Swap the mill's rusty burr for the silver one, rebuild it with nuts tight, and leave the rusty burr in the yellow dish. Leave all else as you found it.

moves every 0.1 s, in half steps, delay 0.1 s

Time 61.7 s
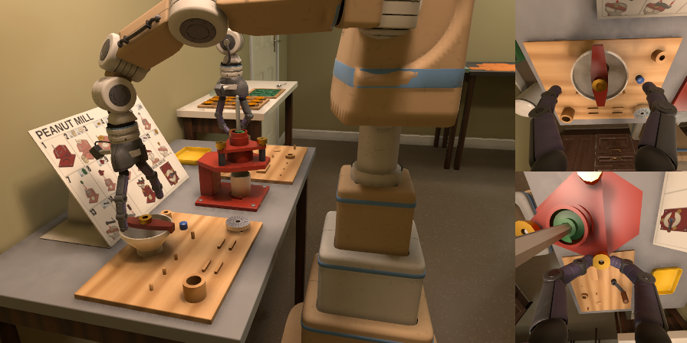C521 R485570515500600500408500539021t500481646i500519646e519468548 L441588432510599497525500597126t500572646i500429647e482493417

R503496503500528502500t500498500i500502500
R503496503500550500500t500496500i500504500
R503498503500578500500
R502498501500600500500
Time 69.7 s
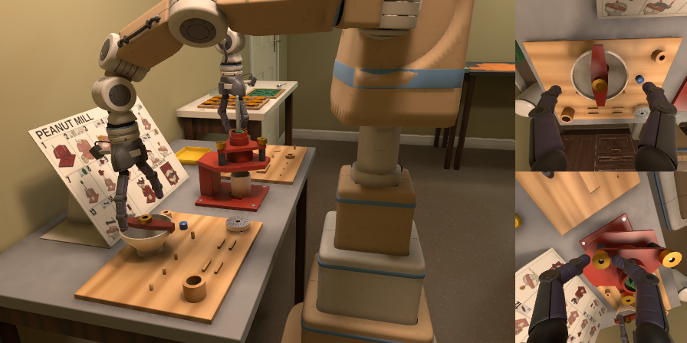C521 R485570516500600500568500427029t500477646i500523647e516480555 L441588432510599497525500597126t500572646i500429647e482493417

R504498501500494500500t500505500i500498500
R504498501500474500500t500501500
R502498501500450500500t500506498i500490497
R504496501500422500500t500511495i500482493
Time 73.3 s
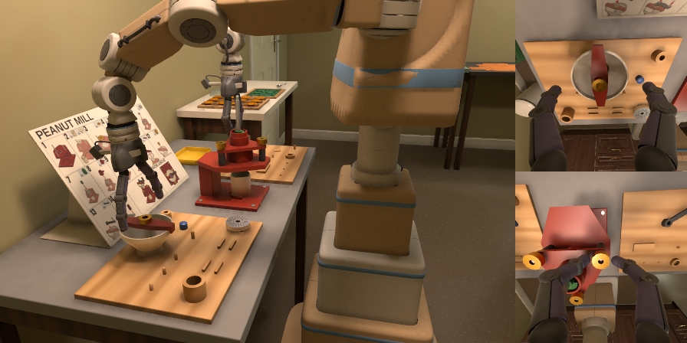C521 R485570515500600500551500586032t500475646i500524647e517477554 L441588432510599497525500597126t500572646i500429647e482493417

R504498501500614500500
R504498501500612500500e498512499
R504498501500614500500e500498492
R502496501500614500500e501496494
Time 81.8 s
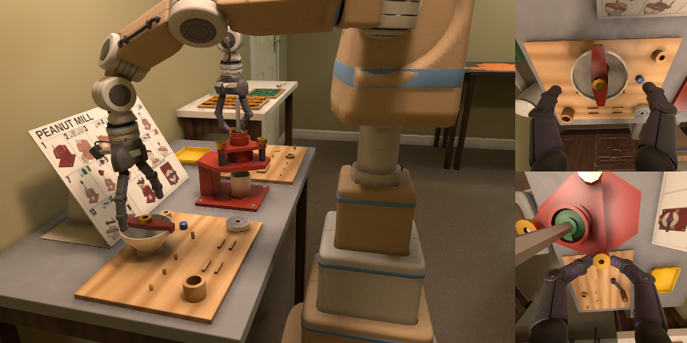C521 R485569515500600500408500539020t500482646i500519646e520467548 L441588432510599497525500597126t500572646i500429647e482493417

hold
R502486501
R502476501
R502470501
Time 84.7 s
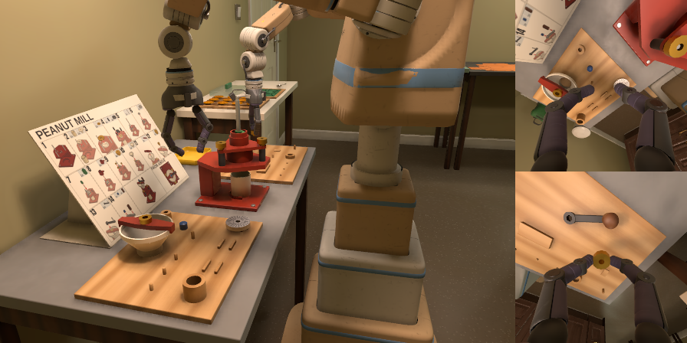C521 R499593589500600500479500598021t500482646i500519646e540489606 L463566466502600496589500547025t500526645i500484644e486471425

R510558531500514502500 L528478538502530500500i500488503
R502546510 L528476538502530500500t500508503
R500534500 L530476540502530500500
R501522498 L530476538502530501500
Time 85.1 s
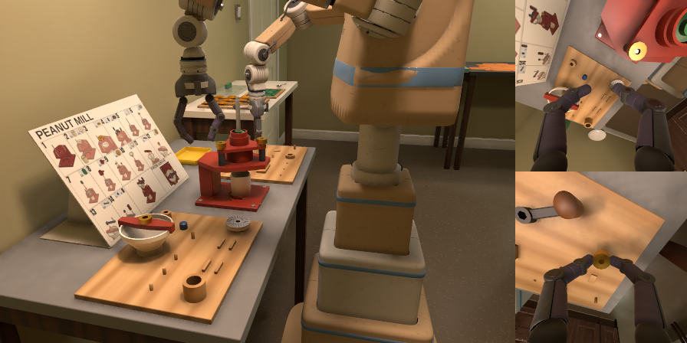C521 R500604596499600500488500599021t500482646i500519646e540496605 L469562475501600497597500525037t500528646i500474646e488467432

R503516497 L530478538504530501500
R503510497 L530480540504530499500
R501508498 L528484538502530500500
L525502533502526501500
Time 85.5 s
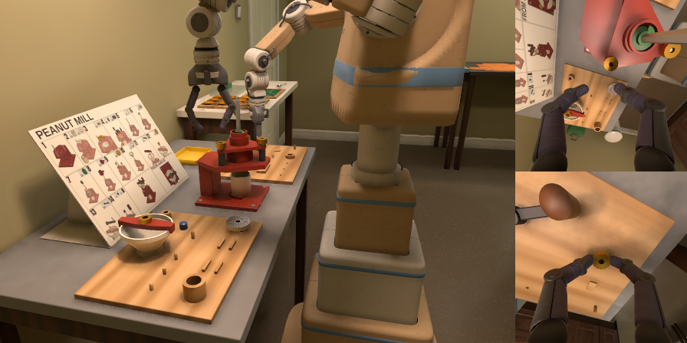C521 R500609596499600500488500599021t500482646i500519646e539499605 L476557485500600499600500500038t500528646i500473647e491464438

L518518524502518501500
L511524512502510500500
L505518503
L501510498
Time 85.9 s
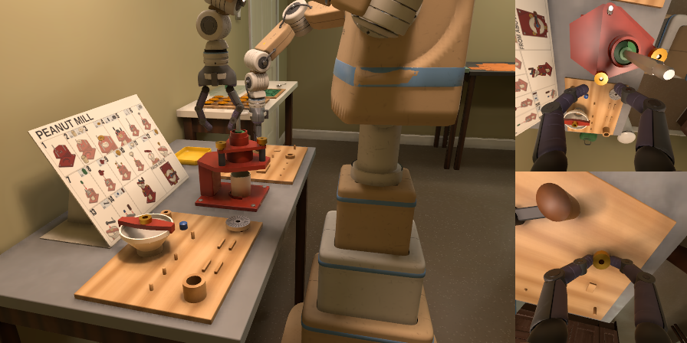C521 R500609596499600500488500599021t500482646i500519646e539499605 L478561489500600500600500491038t500528646i500473647e491467441

hold
R503498497
hold
hold
hold
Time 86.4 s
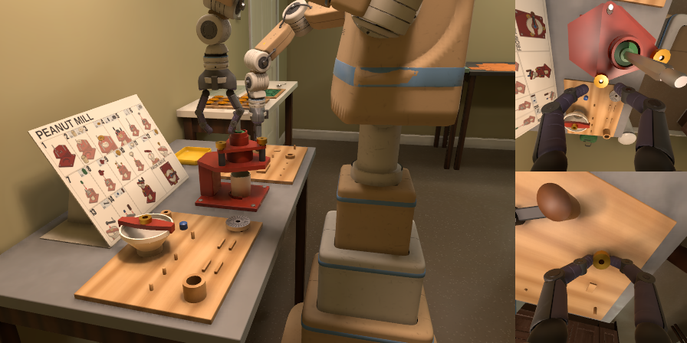C521 R500609596499600500488500599021t500482646i500519646e539499605 L478562489500600500600500491038t500528646i500473647e491467441

L501498496
L499498494
L499498494
hold
hold
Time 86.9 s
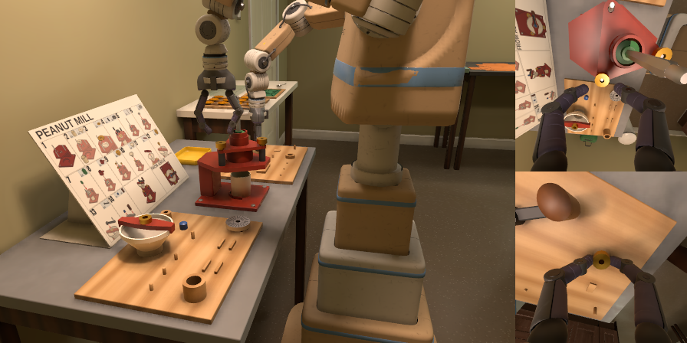C521 R500609596499600500488500599021t500482646i500519646e539499605 L477562489500600500600500491038t500528646i500473647e491467440

Ri500481493
Rt500506498i500491497 L503506497
Rt500499500i500500501 L503516497
Rt500498500i500502500 L504528499
Rt500496500i500504500 L504532499
R501498498t500491500i500508500 L503528497
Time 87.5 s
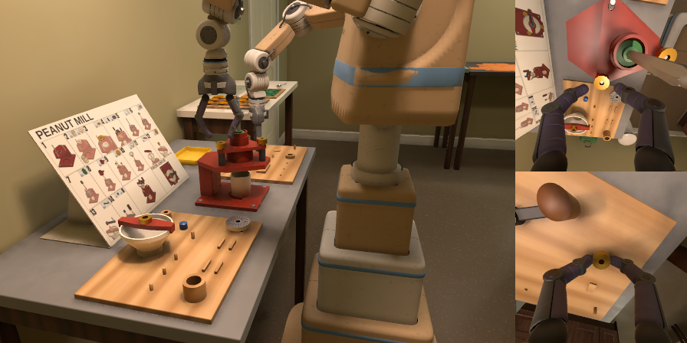C521 R500609596499600500488500599025t500480646i500521647e539499605 L478567489500600500600500491038t500528646i500473647e490471442

R501496498t500491500i500508500 L503520497
R501488498t500495500i500505500 L503510497
R501480498
R501466498
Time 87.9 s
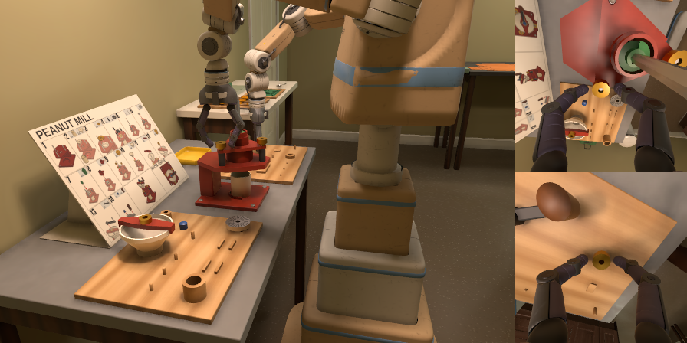C521 R500608596499600500488500599040t500471646i500528647e539498605 L478571489500600500600500491038t500528646i500473647e490473442

R503458497
R503464497
R501474498
hold
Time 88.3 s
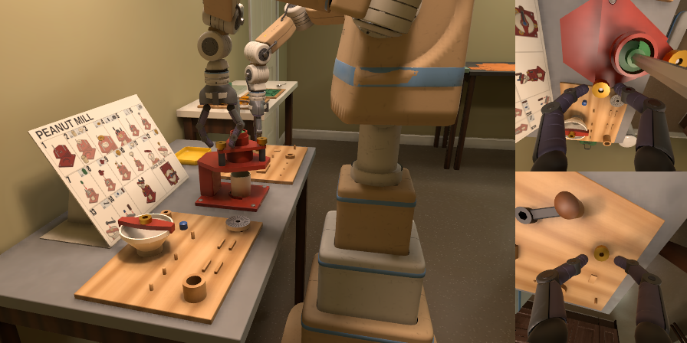C521 R500601596499600500488500599040t500472646i500528647e541493607 L478571489500600500600500491038t500528646i500473647e490473442

hold
hold
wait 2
R503494495
R502494493
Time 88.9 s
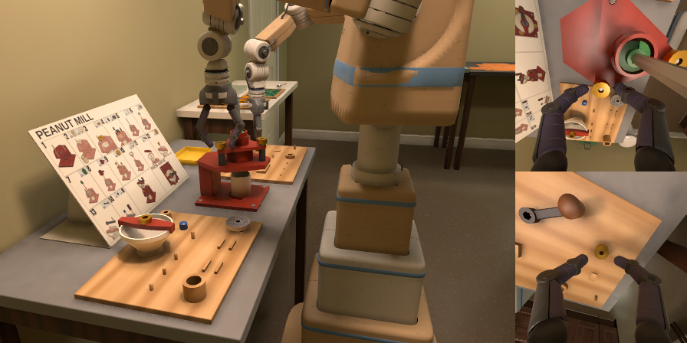C521 R500600595499600500488500599040t500472646i500528647e541493607 L478571489500600500600500491038t500528646i500473647e490473442

R501496496
hold
hold
Lt500495500i500505500
L503498497
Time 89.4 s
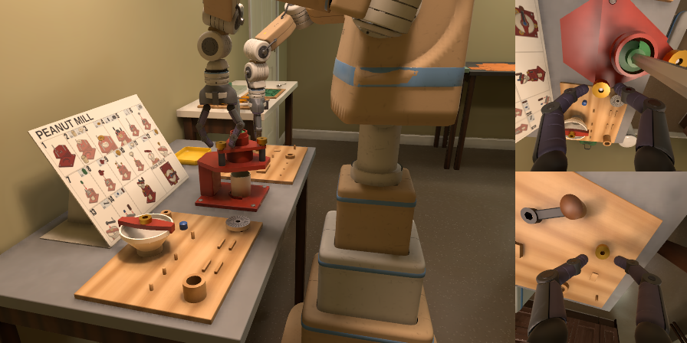C521 R500600595499600500488500599040t500472646i500528647e541493606 L478571489500600500600500491037t500527646i500473647e490473442

L503498497500498500500t500495500i500505500
L503498497500492500500t500495500i500505500
L501498498500474500500t500495500i500505500
L501498498500452500500t500495500i500505500
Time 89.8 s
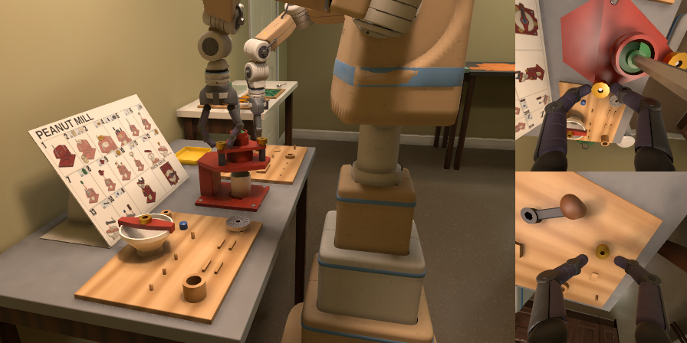C521 R500600595499600500488500599040t500472646i500528647e541493606 L478571489500600500600500500025t500520646i500479647e489473442

L501498498500422500500t500498500i500499500
L501498498500400500500t500491497i500514495
L503498495500392500500t500481491i500528486
L501498496500388500500t500474486i500539478
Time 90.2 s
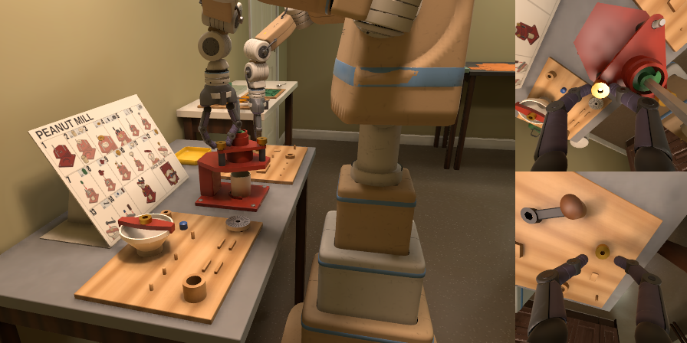C521 R500600595499600500488500599040t500472646i500528647e541493606 L478571489500600500571500570020t500518646i500481646e488478440

L501498498500388500500i500537480
L503496497498388500500t500474487i500537480e501506506
L503496497500388500500
L503496497500388500500e501504504
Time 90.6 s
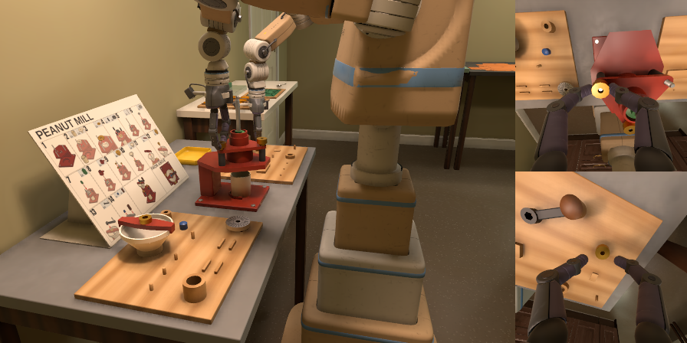C521 R500600595499600500488500599040t500472646i500528647e541493607 L478571489500600500506500600020t500517645i500481646e487481440

L503496497500388500500t500475488e504494507
L503496497500386500500
L503496497500388500500e500500502
L503496497500388500500e500500502
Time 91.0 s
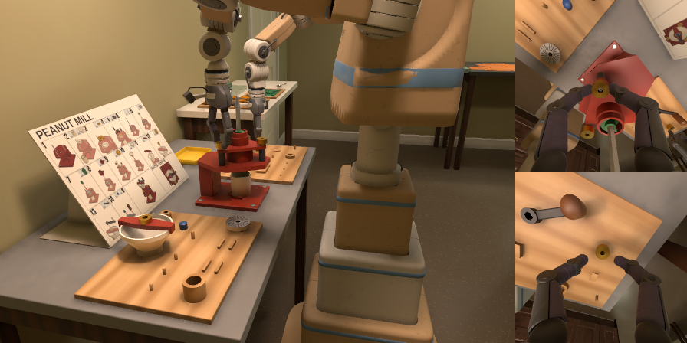C521 R500600595499600500488500599040t500472646i500528647e541493607 L478571489500600500430500572020t500518645i500481646e487481440

L505496497500388500500e501500504
L503496497500390500500e500500502
L503496497500388498500e500500502
L504496499500394498500e504496507
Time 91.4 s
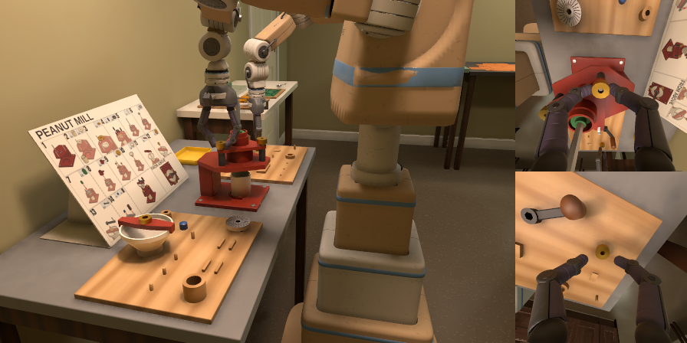C521 R500600595499600500488500599040t500472646i500528647e541493607 L478571489500600500400500498020t500518645i500482646e487480440

L504496499500432500500
hold
L504496499502496500500
hold
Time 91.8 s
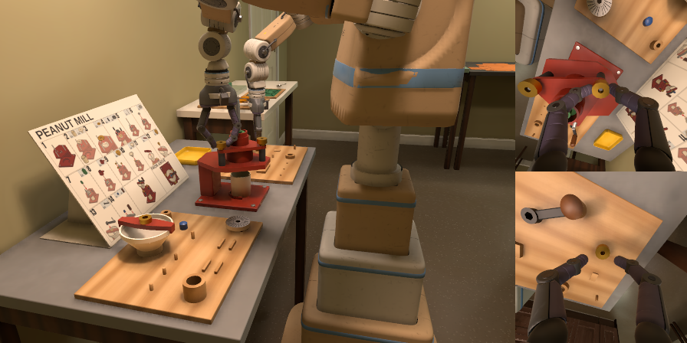C521 R500600595499600500488500599040t500472646i500528647e541493607 L478571489500600500405500468020t500518645i500482646e487480440

hold
L504496499500504500500t500480491i500528487
L504496499500508500500t500493498i500510497
L504496499500526500500t500501500i500499500
